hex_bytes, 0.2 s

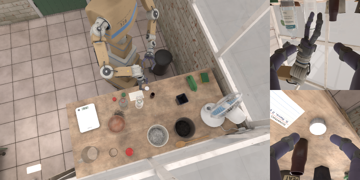R 102 1340 465, 30 94 -17, 50 0 87, 53, tips 0 -35 146, 0 34 147. L 128 1305 630, -17 0 -99, 99 0 -17, 66, tips 0 41 146, 0 -41 146. Camera 2291, 1 95 30, 100 -1 0

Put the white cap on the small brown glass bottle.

7F580E89E800800800931800800800800800800800800800800800800797800800800800800800
